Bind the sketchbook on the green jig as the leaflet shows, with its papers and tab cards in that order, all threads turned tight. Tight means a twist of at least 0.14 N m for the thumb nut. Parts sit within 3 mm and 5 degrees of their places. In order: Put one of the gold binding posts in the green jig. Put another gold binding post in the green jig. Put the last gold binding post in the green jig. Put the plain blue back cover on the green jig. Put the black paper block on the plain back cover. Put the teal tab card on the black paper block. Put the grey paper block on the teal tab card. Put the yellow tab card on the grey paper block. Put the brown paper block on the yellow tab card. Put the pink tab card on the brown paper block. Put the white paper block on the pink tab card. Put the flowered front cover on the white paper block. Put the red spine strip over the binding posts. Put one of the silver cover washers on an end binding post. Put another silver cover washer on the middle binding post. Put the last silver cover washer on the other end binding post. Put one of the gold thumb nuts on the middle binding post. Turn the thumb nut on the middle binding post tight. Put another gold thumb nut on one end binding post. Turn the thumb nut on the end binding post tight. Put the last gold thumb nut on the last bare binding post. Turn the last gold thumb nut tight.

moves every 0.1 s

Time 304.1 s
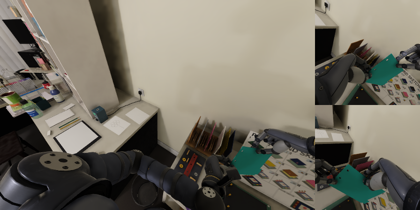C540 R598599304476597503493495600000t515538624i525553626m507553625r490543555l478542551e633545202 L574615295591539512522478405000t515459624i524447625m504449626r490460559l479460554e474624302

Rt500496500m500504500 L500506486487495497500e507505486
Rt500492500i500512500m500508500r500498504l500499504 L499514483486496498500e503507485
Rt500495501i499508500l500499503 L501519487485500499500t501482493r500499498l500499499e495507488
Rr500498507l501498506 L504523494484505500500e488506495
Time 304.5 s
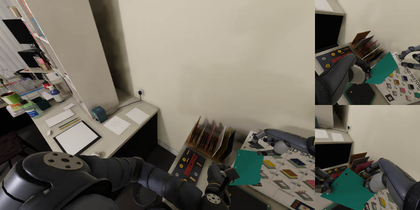C540 R598599304476597503493495600015t515531624i524562626m506560625r490542558l478541553e633545202 L574620288592538508525458413000t516459624i523446625m508449626r490459557l479460552e474627295

Rm500502500l500500503 L505524499484507500500e485504500
Rr500500503l500500503 L506524500484508501500m498509495r499499499l500499499e486502502
Rr500500502l500500502 L506524500484508501500e487501504
R500501500r500500502 L506523499484508500500
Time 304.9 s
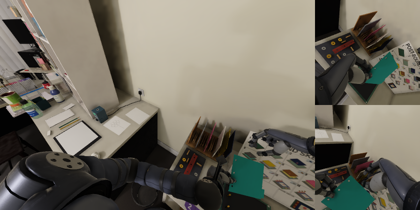C540 R598599304476597503493495600016t515531625i524563626m506562625r490541563l478540557e633545202 L577631287592538488516438423000t516459624i523446625m508449625r490458556l478459551e469628296

R499506500500498499500r500500502 L506521498484508500500
R498512500500495497500r500500502l501500501 L506519498484507501500
R498519501500492496500 L505517497484506501500
R499524502500490495500r500499501 L505515495483506501500e496498505
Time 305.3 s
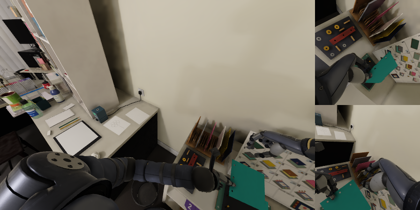C540 R598604304479598502486495599016t515531625i524563626m506562625r490541566l479540559e633546204 L580640285589534470510421440000t516459624i523446625m508449625r490458556l478458551e465629297

R498527502501488495500l500499501 L505515495483506501500
R497527502501488495500 L505515495483506500500
R498526501501489495500 L505515494483506500500t499482493r500499500
R497526501501489494500 L505515494484506501500
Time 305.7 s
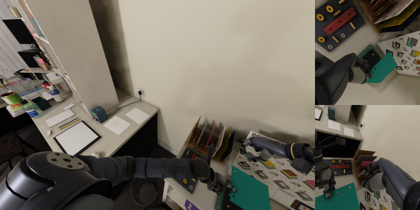C540 R597616305487599500468496595016t515531625i524563626m506562625r490540566l479539560e634550209 L582646282586524454506408462000t516459624i523446625m508449625r490458556l478458551e465628298

R498526501501489494500e500505512 L505515494484506501500
R498526502501489495500 L505515494483506501500
R498526502501489495500 L505516494483506501500
R497525501501489495500 L505519495485505500500
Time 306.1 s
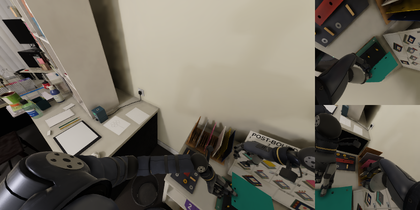C540 R596627306495600500452498588016t515531625i524563626m506562625r490540566l478539560e634553214 L584653279581512442505401486000t516459624i523446625m508449625r490457556l478458551e467628298

R498521500500491496500 L503525497489503500500
R498515500500493497500 L501529497494502500500e505501496
R499507500 L500525498497501500500
L500519500
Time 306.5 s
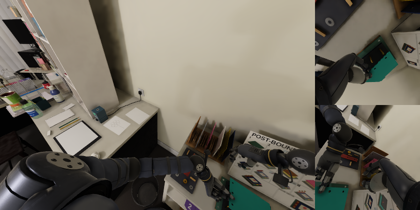C540 R596634306500600500443500582016t515531625i524563626m506562625r490540566l478539560e633556217 L585663278578505438504400497000t516460625i523446625m508449625r490457556l478458551e469628296

L500511500
hold
R500500500
hold
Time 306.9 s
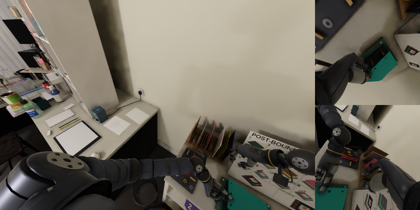C540 R596634306500600500443500582016t515531625i524563626m506562625r490540566l478539560e633556218 L586666278579505438504400497000t516460625i523446625m508449625r490457556l478458551e470629295

L499499500501500500500
L499500500502501499500
L500501500504501497500
L500501500506501496500
